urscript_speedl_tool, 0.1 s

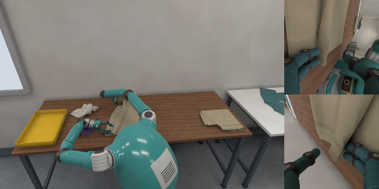R -184 1030 1578, 78 53 34, -54 84 -5, 45, tips 0 -32 146, 12 30 147, -12 31 147. L -261 1027 1148, 91 41 10, 41 -91 4, 45, tips 0 32 146, 12 -31 147, -12 -30 146. Base. Camera 1877, 0 52 85, 100 0 0

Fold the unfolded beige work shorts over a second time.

speedl(in_tool([-0.034, 0.046, -0.134, -0.43, -0.07, 0.06]), a=5) # right
rq_move(163) # right
set_thumb([0.000, 0.000, 0.000]) # right
set_index([0.000, 0.000, 0.000]) # right
set_middle([0.000, 0.000, 0.000]) # right
speedl(in_tool([-0.008, -0.041, -0.140, 0.00, 0.00, 0.00]), a=5) # left
rq_move(163) # left
set_thumb([0.000, 0.000, 0.000]) # left
set_index([0.000, 0.000, 0.000]) # left
set_middle([0.000, 0.000, 0.000]) # left
set_base([0.000, 0.000, 0.00])
